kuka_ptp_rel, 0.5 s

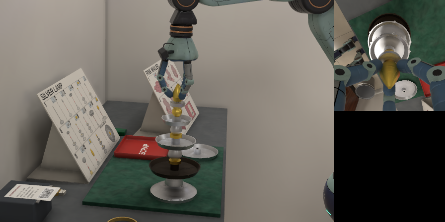R joints -18 22 68 -2 81 70, 521 161 303, 1 1 -100, 61 -79 0, 22, tips 0 -19 146, 17 11 146, -16 9 146. Torso joints 270. Base. Camera 406 1402 601, 11 -96 -27, -99 -12 4

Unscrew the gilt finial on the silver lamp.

PTP_REL {A1 -0.12, A2 -0.06, A3 0.14, A4 -0.21, A5 -0.06, A6 -59.62}
GRIP(7.8)
SET_index({index_x -0.7, index_y -1.0, index_z -0.6})
